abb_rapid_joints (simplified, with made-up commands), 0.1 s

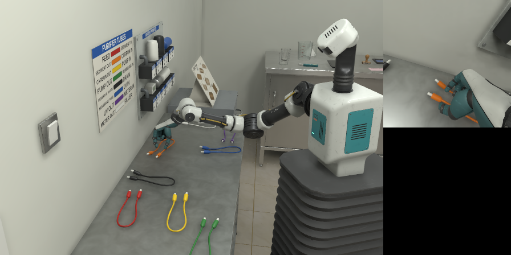R joints 27 44 84 35 -68 37, 561 -520 868, 17 24 -96, 81 -58 0, 16, tips 15 25 125, 15 69 126, 6 44 75, -10 40 66, -21 39 60. Torso joints 296. Base. Camera 819 1081 1668, -22 -89 -40, -97 24 0
MoveAbsJ [26.7,43.6,83.9,35.0,-68.3,36.8], v10, fine, tool0;
g_MoveTo 16.2;
Set_thumb [14.8,24.9,124.6];
Set_index [15.3,68.5,125.5];
Set_middle [6.2,43.6,74.6];
Set_ring [-9.7,39.9,65.9];
Set_little [-20.8,39.0,59.9];
Set_torso [295.6];
Set_base [0.0,0.0,0.0];

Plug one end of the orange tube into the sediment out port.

MoveAbsJ [27.4,40.3,81.2,31.9,-66.5,35.8], v150, fine, tool0;
g_MoveTo 15.8;
Set_thumb [15.3,25.4,124.3];
Set_index [15.6,68.7,125.7];
Set_middle [6.1,43.6,74.9];
Set_ring [-9.7,40.0,65.6];
Set_little [-20.6,39.0,60.0];
